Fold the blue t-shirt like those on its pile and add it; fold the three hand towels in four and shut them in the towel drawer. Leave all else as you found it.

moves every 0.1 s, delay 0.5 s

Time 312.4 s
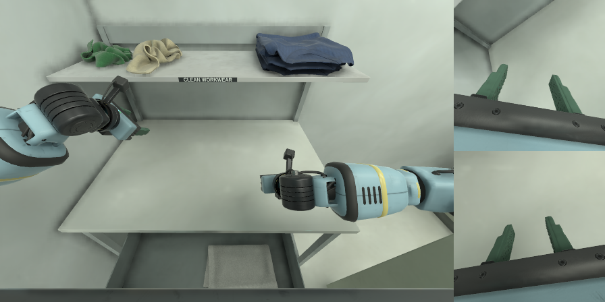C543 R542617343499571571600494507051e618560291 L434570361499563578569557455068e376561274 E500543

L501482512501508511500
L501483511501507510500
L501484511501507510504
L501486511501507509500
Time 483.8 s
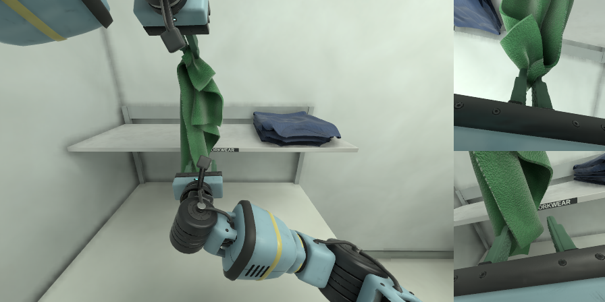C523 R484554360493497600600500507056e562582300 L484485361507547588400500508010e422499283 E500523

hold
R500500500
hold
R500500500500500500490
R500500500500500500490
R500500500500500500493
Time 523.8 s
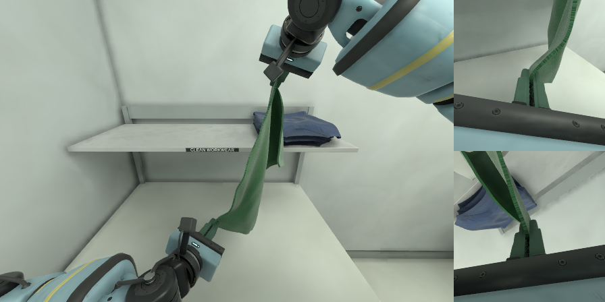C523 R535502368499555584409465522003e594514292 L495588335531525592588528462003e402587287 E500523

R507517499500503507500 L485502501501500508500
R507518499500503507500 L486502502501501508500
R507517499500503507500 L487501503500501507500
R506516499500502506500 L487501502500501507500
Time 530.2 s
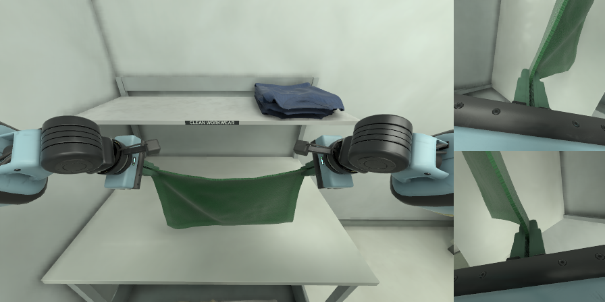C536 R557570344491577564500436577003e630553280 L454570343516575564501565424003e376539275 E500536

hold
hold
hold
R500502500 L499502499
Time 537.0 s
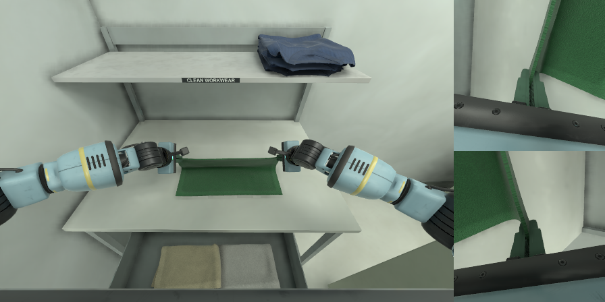C543 R558626376489574566497433574003e618576285 L454626372515574566502566425003e390564287 E500543

R501517486501500500500 L501516484501500500500
R501516487 L500515485502500500500
R501515487501500500500 L500515486
R500514488501499500500 L500515488501499500500
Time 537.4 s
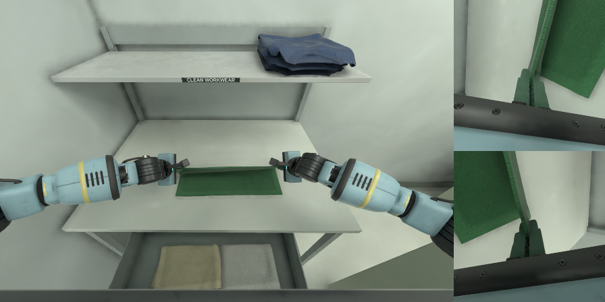C543 R558632369488573567497432573003e621579280 L454632365514573567503568426003e388568284 E500543

R500513489501499500500 L500514489
R501513489501500500500 L501513489
R501512490 L500511490501500501500
R500510492501500500500 L500510492
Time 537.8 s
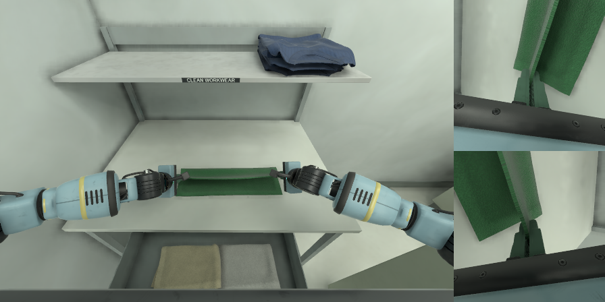C543 R559640363488572568496431572003e623583275 L455640357514571569503569428003e386574280 E500543

R500508494 L500509494
R500506495 L500507496
R500505496e501499499 L500505497
hold
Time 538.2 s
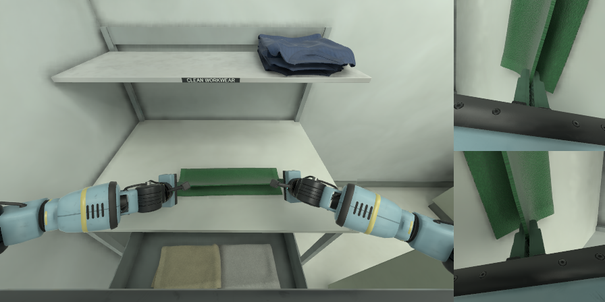C543 R559645358488571569496430571003e624586273 L455645353514571570504570428003e386577278 E500543

L500500499501500500500
hold
hold
R500500500501500500500
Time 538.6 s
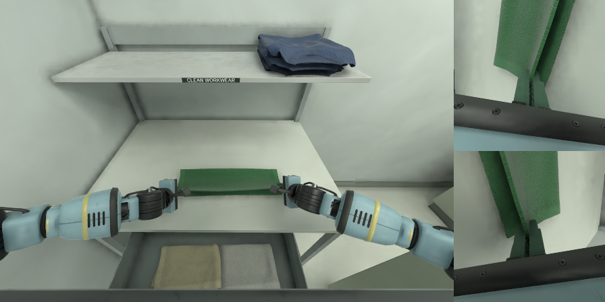C543 R559649355487571570496429571003e624587271 L455649350513570570503570429003e386580277 E500543

hold
R501499499500500500513 L500499500500500500513
R501497499 L500498499
R500496498500500500523 L500496498500500500515
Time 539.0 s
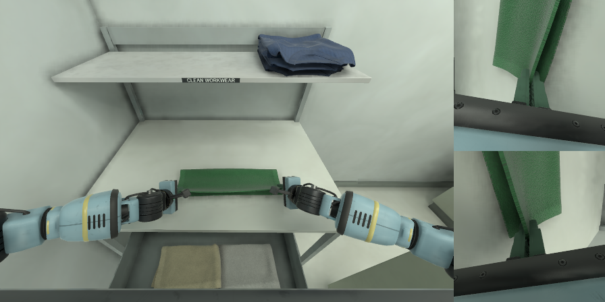C543 R559649355488571570496430571003e624587271 L455649350513570571503571430003e386580276 E500543

R499496497 L500496497
R500497497 L500497497
R500498497 L500498497
R500499496 L500499496
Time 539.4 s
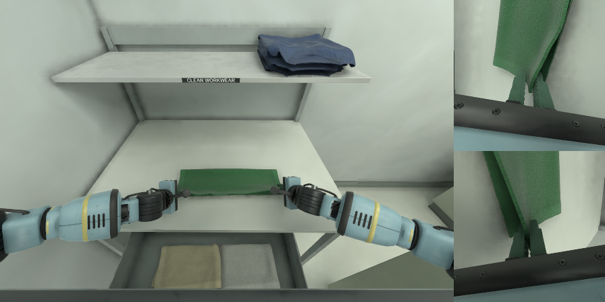C543 R559648355488570570496429571016e625587270 L455648350513570571503571429016e386580276 E500543

R500499493 L500499493
R500499490 L500499490
R500499488 L500499488
R499498487 L500498487e496497497
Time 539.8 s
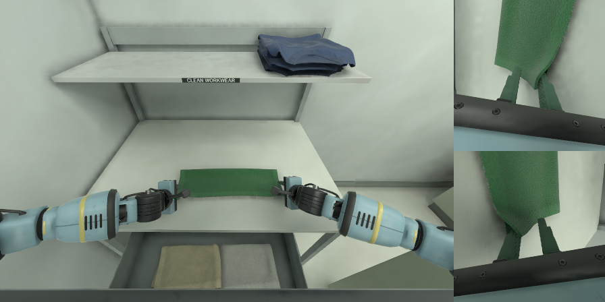C543 R559647354487570570496429571028e626586270 L455647349513570571503571429028e385579276 E500543

R499496487 L500496486
R500493488 L500493488
R500489491 L500490491
R500489495 L500489495
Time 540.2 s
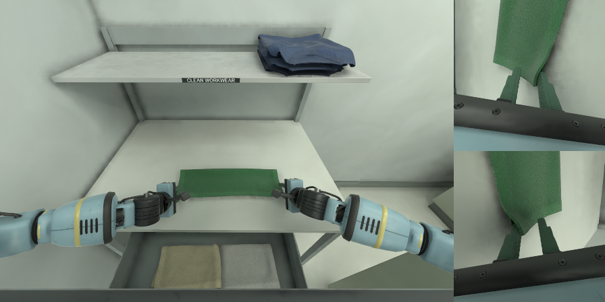C543 R559647351488570570496429571028e627586268 L455646345513570571504571429028e384579274 E500543

R500495498
hold
R500500500 L500500500
hold
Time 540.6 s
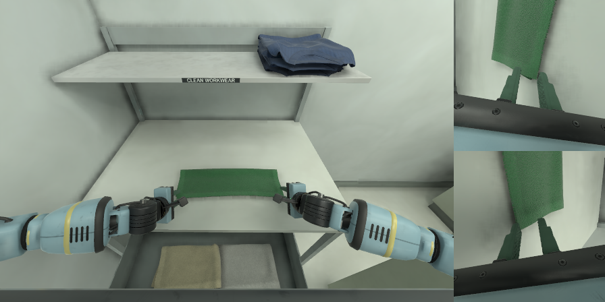C543 R559643345487570570496429571028e630585265 L455643339513570571504571430028e381578272 E500543

R499499500 L500499500
R498498501499502501500 L500499501
R497496502499504502503 L500497501
R496495502498505502500 L499496501
R494494502498506503500 L499495502
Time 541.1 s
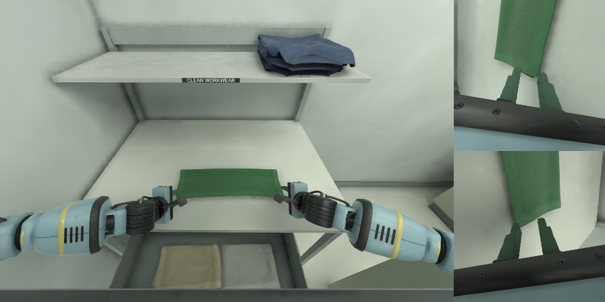C543 R559642344488570570496429571028e630585265 L455642339513570571504571429028e381577272 E500543

R493493503498507504500 L500495502
R493493503497508504503 L500494502
R492492504496509504500 L499493502
R490491505496510504503 L499493503
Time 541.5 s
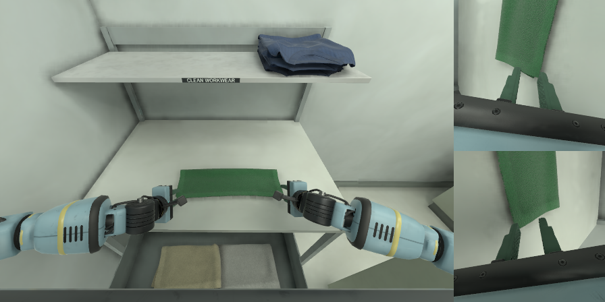C543 R558640345489572569501431572031e629585267 L455641339513570571503571429028e380577272 E500543

R489491505496511505500 L499492503
R488492505496512505503 L499491504
R488492505495513505500 L499491504
R487493506495513506503 L499491504
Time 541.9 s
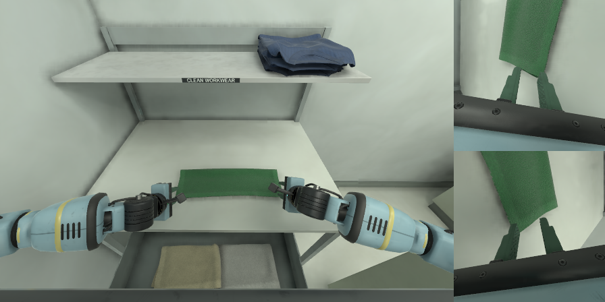C543 R554637346493574567514435574034e625587270 L455638340513570571504571429028e380575272 E500543

R485493507495514507500e480503516 L499490505
R484495507495514507503 L499490506
R484496506495514506500 L500490506
R483497506494515506504 L500489507
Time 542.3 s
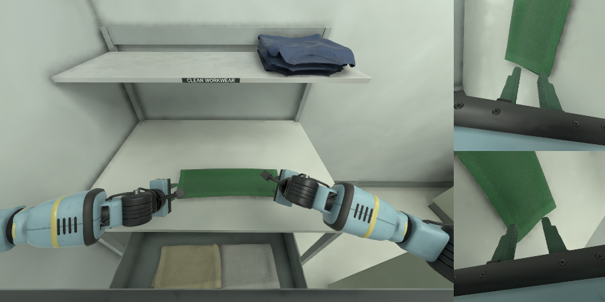C543 R549633348499579562532442574040e618590276 L454634342513570570504571429028e379573273 E500543

R482498507494516507500 L499489507
R482500507495516507503 L499490507
R482501507495515507500 L499490507
R481503507494515507504 L500489507
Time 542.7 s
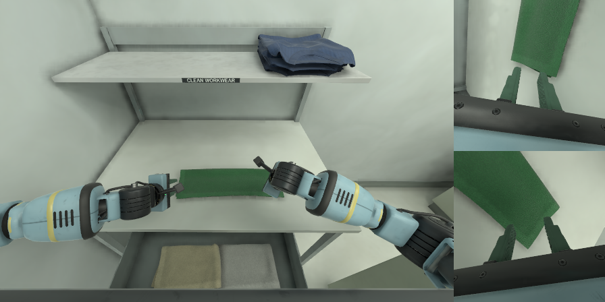C543 R543631351503583556551450571046e611591281 L454630344513570570504571429028e379572273 E500543

R481504508494515507500 L500489508
R481505508495515507503 L500490509e501491505
R481506507495514507500 L500491509
R481507507495514506503 L500491508
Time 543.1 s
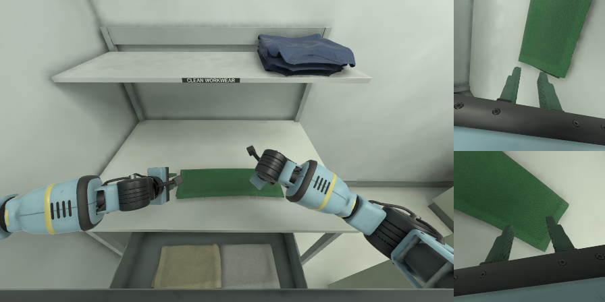C543 R534631354507589546573464558053e596594288 L454625347513570570504571429028e379569275 E500543

R481508507496513506500 L500492508
R481508506496512506503 L500491509
R483509506496512506500 L500492508
R484508506496511505500 L500493508
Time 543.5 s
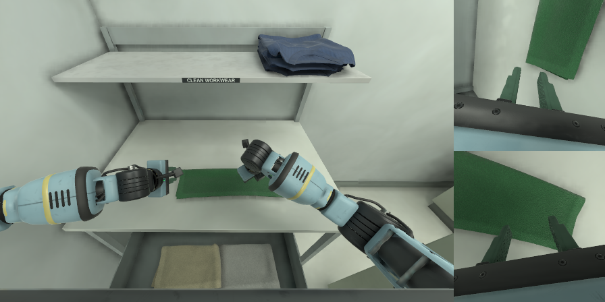C543 R526633357507593535588478542060e583595291 L453621351513570571504571430028e380566277 E500543

R485509506496510504500 L500493508
R485508506497509504504 L500494507
R487508505497509504500 L500495506
R489507504498508504500 L500496505
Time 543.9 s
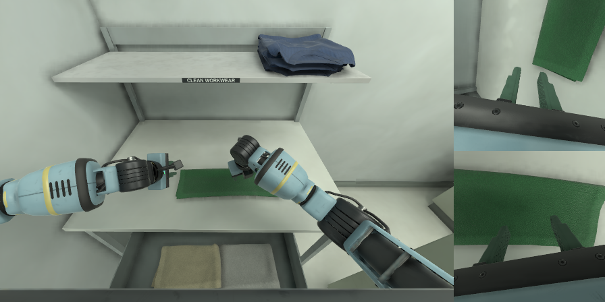C543 R517636360505596527596488525066e572595293 L453617355513570570503571429028e380564278 E500543

R490506504498506503500 L500496505
R492506503498505502500 L501496504
R494505502499504502500 L501497503
R496503501500502502503 L500499502
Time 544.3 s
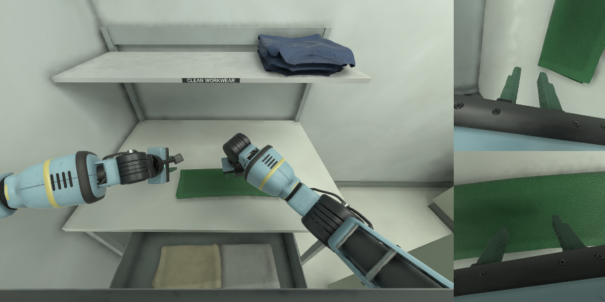C543 R511640362503598521599495511070e563593294 L453614358513570570504571429028e381563280 E500543

R499501501500501501500
hold
hold
L500500500
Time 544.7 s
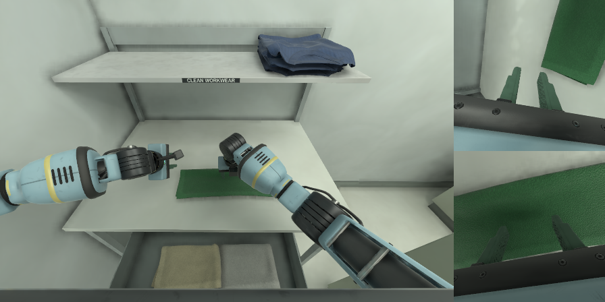C543 R507643363501598518600499503070e558592295 L454613360513570571504571429028e382562280 E500543

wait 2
Re504496504
Re509491508
R500499500e510488509
Re509486509
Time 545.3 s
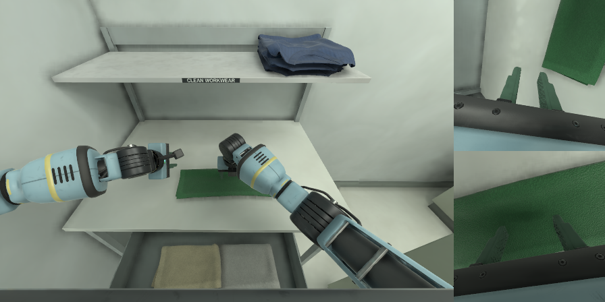C543 R507643364500598518600500502073e557592295 L453613360513570571504571429028e382562281 E500543

Re509485509
Re508485509
Re507485509
Re505484508
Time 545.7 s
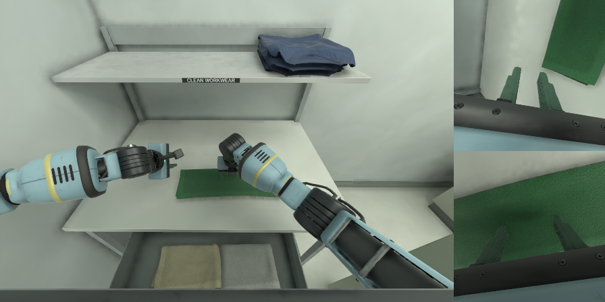C543 R507643363500598518600500502073e559589296 L454613360513570571504571429028e382562281 E500543

Re504483508
Re503483508
Re502484507
hold
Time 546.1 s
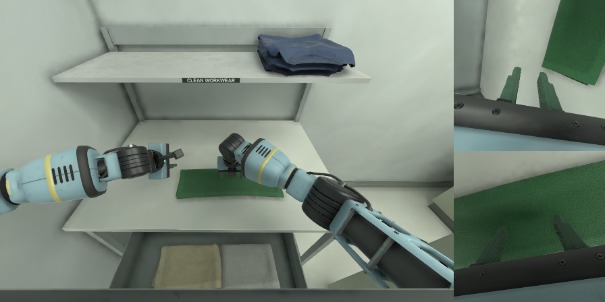C543 R507643363500598518600500502073e564582301 L454613360513570570504571429028e382562281 E500543

hold
hold
hold
hold
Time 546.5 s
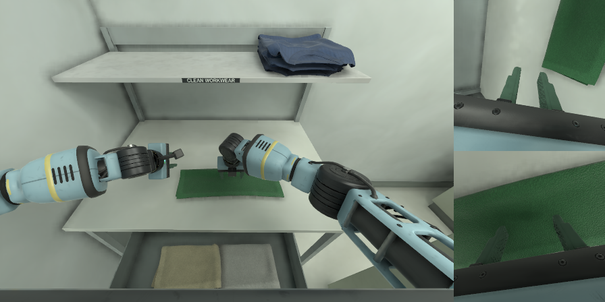C543 R507643363500598518600499502073e565576303 L453613360513570570504571429028e382562281 E500543

R499502500
R499504500
R500505500
R500504500
R500504500
R500504500
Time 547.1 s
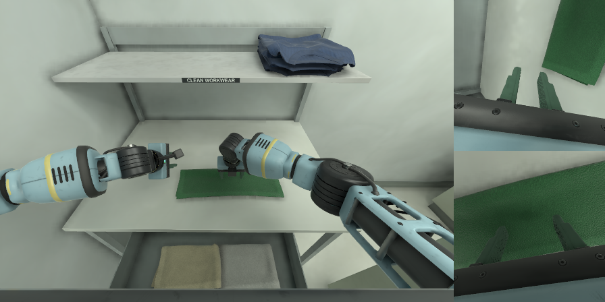C543 R507643363500598518600500502073e565574304 L453613360513570571504571429028e382562281 E500543

R500505500
R500505501
R501505500
R501504500
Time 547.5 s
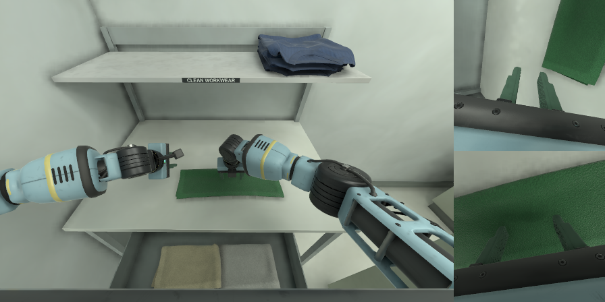C543 R507645363500598518600500502073e564575304 L453613360513570571504571429028e382562281 E500543

R500505500
R500505500
R500504500
R500504500
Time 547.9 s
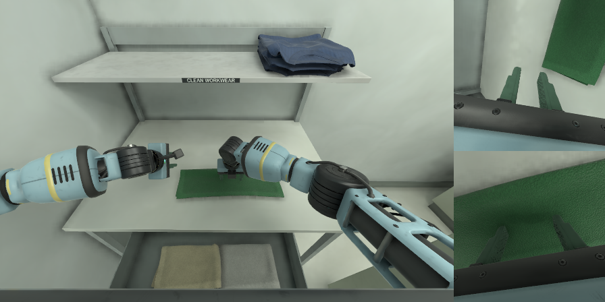C543 R506647364500598518600500502073e564576303 L453613360513570571504571429028e382562281 E500543

R500504500
R500505500
R500505500500500500497
R500505500500500500496
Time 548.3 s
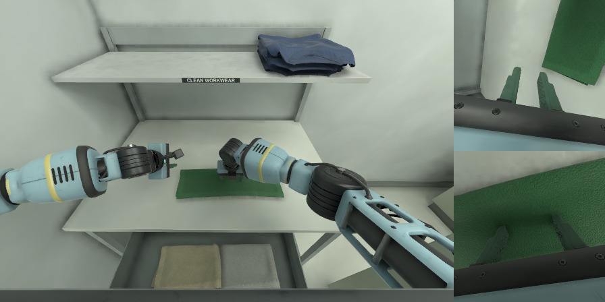C543 R507649363500598518600500502073e563577303 L453613360513570571504571429028e382562281 E500543

R500500500
hold
R501501500500500500503
hold
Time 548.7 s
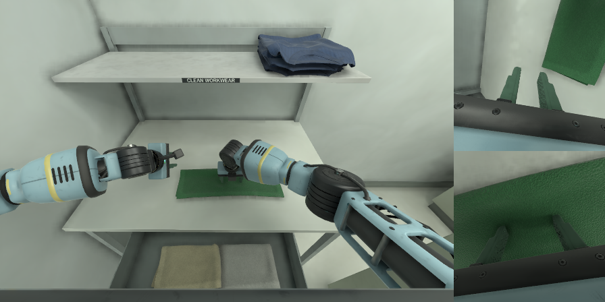C543 R507651364500598518600500502073e562578303 L453613360513570571504571429028e382562281 E500543

hold
R500501500
hold
R500502500
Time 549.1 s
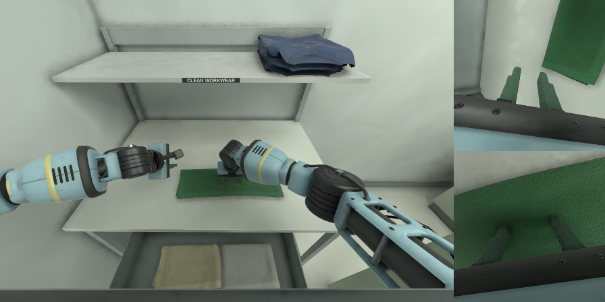C543 R507651364500598518600500502070e563578303 L453613360513570570504571429028e382562281 E500543

R500503500499500500490
R500503500499500500490
R500503500500500499490
R500504500
R501504500500500500497
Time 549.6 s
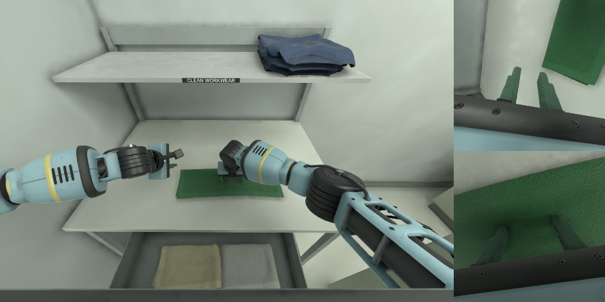C543 R507651364500598518600500502072e563578303 L454613360513570571504571429028e382562281 E500543

hold
R501504500500500500490
R501504500500500499490
R501504500500500499490
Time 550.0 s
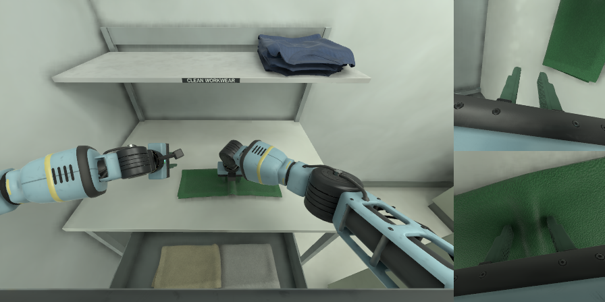C543 R506651364500598518600500502055e562578303 L453613360513570571504571429028e382562281 E500543

R501503500500500500490
R501504500
R501504500
R501504500500500499490
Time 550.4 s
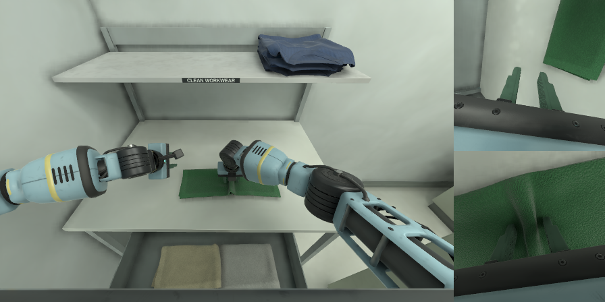C543 R506651364500598518600500502044e562578303 L453613360513570571504571429028e382562281 E500543

R501504500500500499490
R501503500499500500490
R501504500499500500490
hold
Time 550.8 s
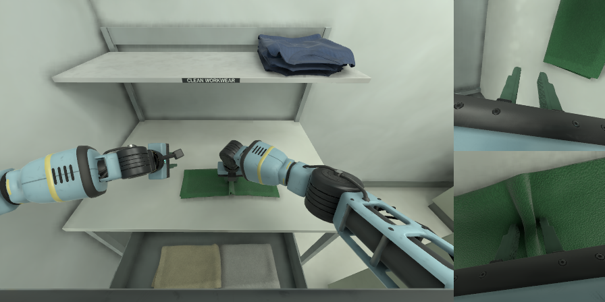C543 R506651364499598518600500502035e562578303 L453613360513570571504571429028e382562281 E500543

hold
R500504500500500500491
R500504500500500500491
R500504500500500500493
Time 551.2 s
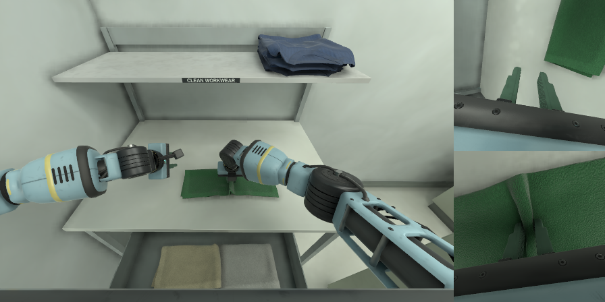C543 R507651364500598517600500502018e562578303 L454613360513570571504571429028e382562281 E500543

R500504500500500500493
R500504500500500500494
R500504500500499500494
R500504500500499500494
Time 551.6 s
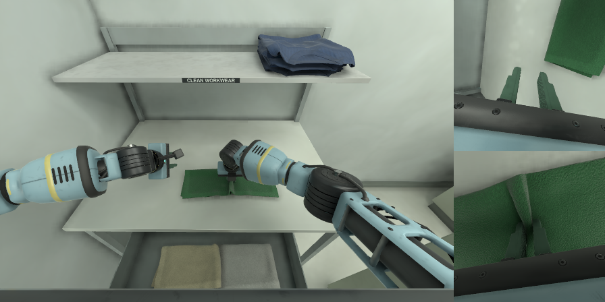C543 R506651364500598518600500501013e562578303 L453613360513570571504571429028e382562281 E500543

hold
hold
hold
hold
R500499500
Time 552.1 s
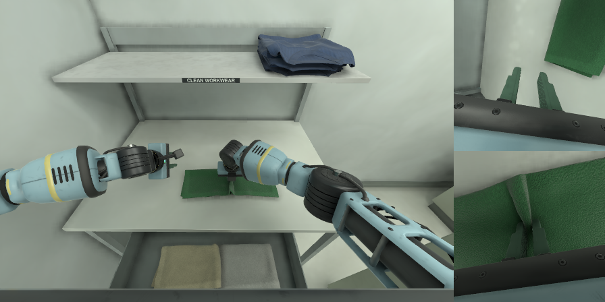C543 R506651364499598518600500502012e562578303 L453613360513570571504571429028e382562281 E500543

R500498500
R500495499
R500491499
R500488500
R500486500
R500483500
R500482500
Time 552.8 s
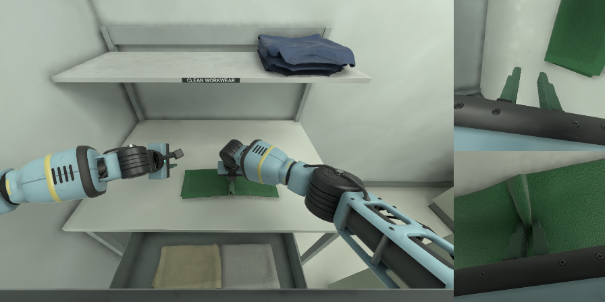C543 R507650364500598518600500502011e562577303 L453613360513570571504571429028e382562281 E500543

R500480499
R500479499
R500478500
R500477500
